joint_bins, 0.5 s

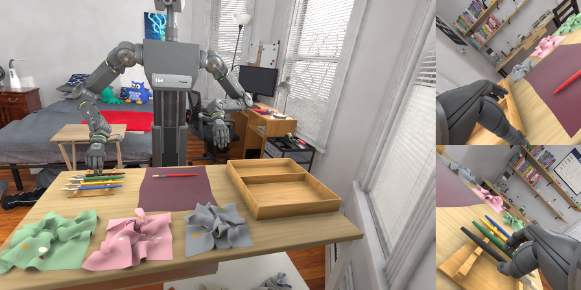R joints -22 47 -15 113 -11 -32 58, 412 -303 36, 31 0 -95, 95 0 31, 22, tips 13 22 105, 20 56 105, 5 57 106, -8 34 55, -18 33 50. L joints -18 48 -29 141 -15 -65 59, 359 196 128, 26 0 -97, -97 0 -26, 81, tips 13 10 103, 18 -89 104, 3 -90 105, -11 -90 102, -24 -88 86. Torso joints 822. Base. Camera 1273 -71 499, -89 26 -37, 25 96 8

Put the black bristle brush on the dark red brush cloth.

129 126 128 123 127 132 128 68 128 128 128 128 128 128 128 128 128 128 128 128 128 128 128 128 128 128 128 128 128 128 255 128 128 128 128 128 128 128 128 128 128 128 128 128 128 128 128 128 128 128
